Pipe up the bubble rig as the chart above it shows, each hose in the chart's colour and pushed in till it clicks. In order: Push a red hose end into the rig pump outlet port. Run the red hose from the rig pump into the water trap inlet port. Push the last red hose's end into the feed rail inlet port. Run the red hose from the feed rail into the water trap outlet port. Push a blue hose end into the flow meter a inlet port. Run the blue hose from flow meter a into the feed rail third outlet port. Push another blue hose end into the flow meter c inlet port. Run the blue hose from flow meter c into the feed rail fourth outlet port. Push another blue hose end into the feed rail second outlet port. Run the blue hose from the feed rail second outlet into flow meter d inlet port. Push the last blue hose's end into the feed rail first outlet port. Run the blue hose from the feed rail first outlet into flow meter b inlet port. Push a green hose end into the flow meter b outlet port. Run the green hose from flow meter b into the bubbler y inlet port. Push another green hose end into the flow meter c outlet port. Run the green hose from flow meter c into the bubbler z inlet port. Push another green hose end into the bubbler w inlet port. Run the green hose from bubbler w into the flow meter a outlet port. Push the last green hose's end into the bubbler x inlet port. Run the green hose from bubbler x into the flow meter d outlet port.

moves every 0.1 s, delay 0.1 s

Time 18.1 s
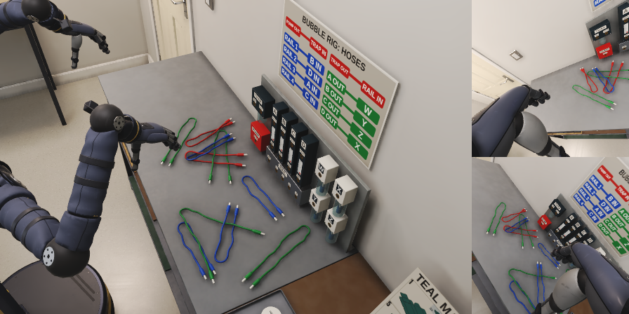C545 R447694442500600500565500576096t515488623i521606624m504606625r487607622l472604602e411699368 L389674530500600500435500424096t515512623i521394624m504394625r487393622l472396602e303657540

hold
R500497500 L500497500
R500491500e500491500 L500491500e500491500
R499482500e500483500 L499483500e500482501
R499476500e500476500 L499476500e500477500
R499473500e498472500 L499473500e501477497
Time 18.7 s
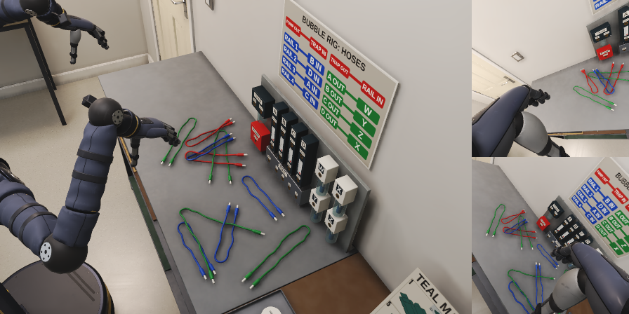C545 R447688442500600500565500576096t515488623i521606624m504606625r487607622l472604602e410692368 L389667530500600500435500424096t515512623i521394624m504394625r487393622l472396602e303651540

R500475500e498475500 L500475500e500478498
R500479500e500479500 L500479500e500479500
R500481500e501481500 L500480500e500479501
R500484500e502486500 L500484500e499480503
R500491500e503493501 L499492500e499487503
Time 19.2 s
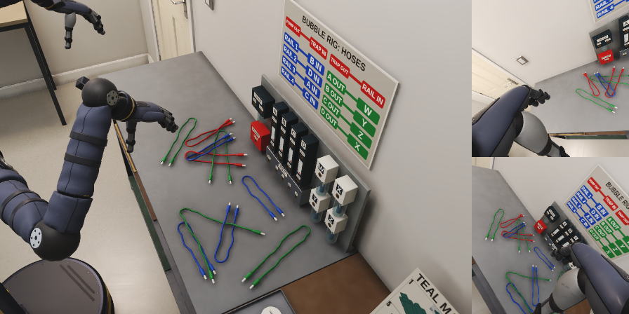C545 R447676442500600500565500576096t515488623i521606624m504606625r487607622l472604602e410680368 L389656530500600500435500424096t515512623i521394624m504394625r487393622l472396602e303639540

hold
hold
hold
L500499500
hold
B500500497
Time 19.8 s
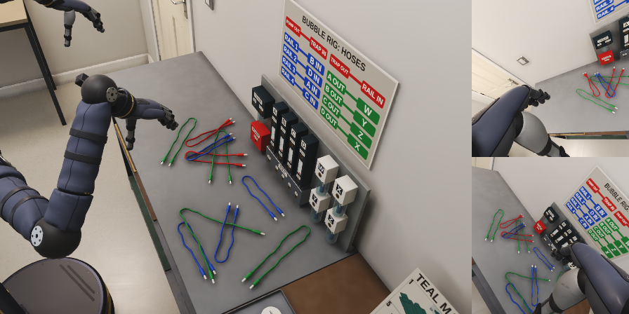C545 R447676442500600500565500576096t515488623i521606624m504606625r487607622l472604602e411680368 L389655530500600500435500424096t515512623i521394624m504394625r487393622l472396602e303638540

B500500490
B500500480
R500500499 B500500470
R500500498 L501499498 B500500462
B500500454
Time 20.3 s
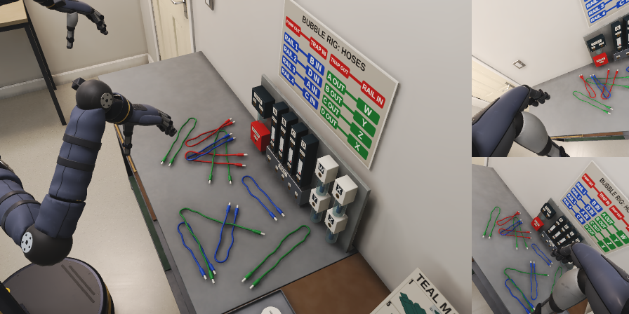C545 R447676434500600500569500572096t515488623i521606624m504606625r487607622l472604602e407680362 L393655525500600500431500428096t515512623i521394624m504394625r487393622l472396602e308638540

L500500498 B500500447
R499500499 B500500441
B500500435
B500500430
R500499499 L500499499 B500500425
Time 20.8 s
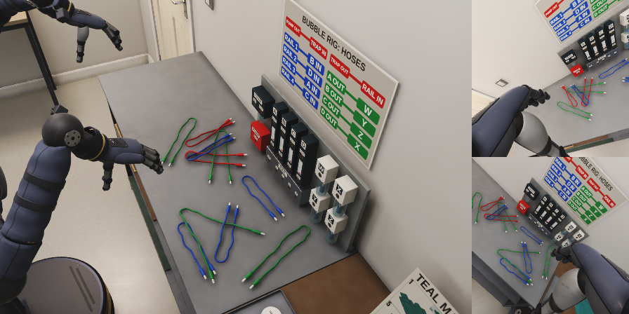C545 R442676403500600500582500557096t515488623i521606624m504606625r487607622l472604602e388681341 L407655503500600500418500443096t515512623i521394624m504394625r487393622l472396602e327638535

B500500422
R499499499 B500500419
B500500417
B500500416
B500500417
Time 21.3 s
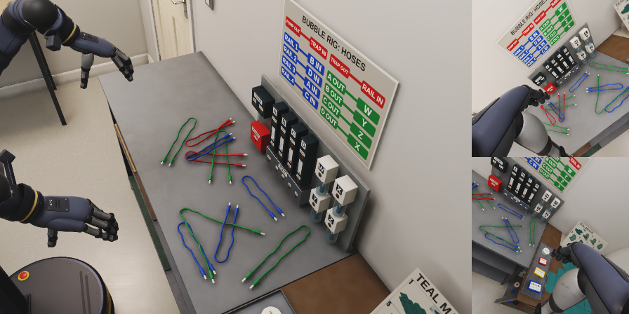C545 R423676362500600500595500531096t515488623i521606624m504606625r487607622l472604602e354681318 L420655467500600500405500470096t515512623i521394624m504394625r487393622l472396602e352638521

B500500418
B500500421
B500500424
B500500428
B500500433
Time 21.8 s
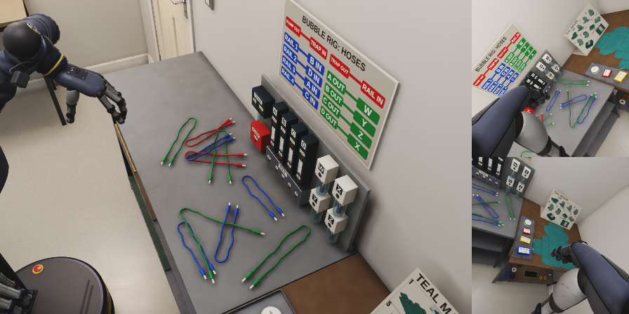C545 R393676327500600500600500501096t515488623i521606624m504606625r487607622l472604602e314681306 L421655429500600500400500499096t515512623i521394624m504394625r487393622l472396602e373638500

R500500501 B500500440
B500500446
R501500502 L500500502 B500500453
B500500461
L501500502 B500500470
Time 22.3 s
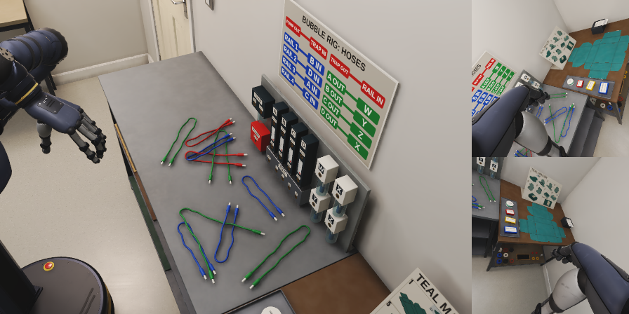C545 R365676309500600500598500479096t515488623i521606624m504606625r487607622l472604602e283681305 L414655402500600500402500521096t515512623i521394624m504394625r487393622l472396602e383638482

R501499501 B500500479
B500500487
R502500501 L501500502 B501500495
B507500500
R501500501 B518500501
